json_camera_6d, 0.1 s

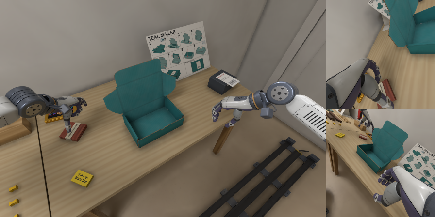R 233 52 634, -17 72 67, -81 -49 32, 35, tips 15 22 125, 21 72 125, 4 72 126, -13 73 122, -28 75 109. L -357 38 670, 0 67 74, -21 73 -65, 80, tips 15 18 121, 19 -31 81, 4 -124 122, -15 -122 116, -16 -27 77. Base. Head 0 48. Camera 651, 0 -67 -74
{"right": {"position": [0.233, 0.052, 0.634], "rotation": [-0.556, 0.488, -0.673, -0.813, -0.488, 0.319], "gripper": 0.035, "thumb": [0.015, 0.022, 0.125], "index": [0.021, 0.072, 0.125], "middle": [0.004, 0.072, 0.126], "ring": [-0.013, 0.073, 0.122], "little": [-0.028, 0.075, 0.109]}, "left": {"position": [-0.357, 0.038, 0.670], "rotation": [0.977, 0.158, -0.141, -0.211, 0.727, -0.654], "gripper": 0.080, "thumb": [0.015, 0.018, 0.121], "index": [0.019, -0.031, 0.081], "middle": [0.004, -0.124, 0.122], "ring": [-0.015, -0.122, 0.116], "little": [-0.016, -0.027, 0.077]}, "base": [0.000, 0.000, 0.000], "head": [0.002, 0.838]}

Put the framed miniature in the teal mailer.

{"right": {"position": [0.233, 0.052, 0.634], "rotation": [-0.556, 0.488, -0.673, -0.813, -0.487, 0.319], "gripper": 0.035, "thumb": [0.015, 0.021, 0.125], "index": [0.021, 0.072, 0.125], "middle": [0.004, 0.072, 0.126], "ring": [-0.013, 0.073, 0.122], "little": [-0.028, 0.075, 0.109]}, "left": {"position": [-0.373, 0.032, 0.681], "rotation": [0.984, 0.127, -0.124, -0.177, 0.733, -0.657], "gripper": 0.080, "thumb": [0.015, 0.018, 0.121], "index": [0.019, -0.032, 0.078], "middle": [0.004, -0.124, 0.121], "ring": [-0.015, -0.122, 0.116], "little": [-0.016, -0.027, 0.073]}, "base": [0.000, 0.000, 0.000], "head": [0.003, 0.838]}
